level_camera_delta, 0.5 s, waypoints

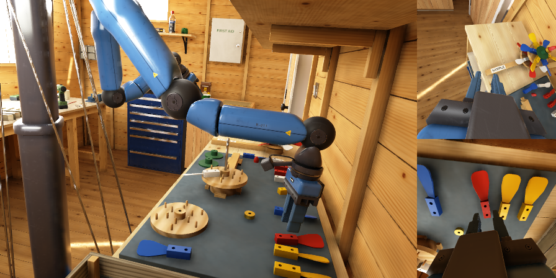R 225 358 582, -10 100 0, 5 0 -100, 30. L -41 177 1414, 55 73 41, 72 -17 -67, 26. Base. Camera 432, 2 27 96, 100 -8 0

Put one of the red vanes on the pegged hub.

R497537501500503500470 L500500500
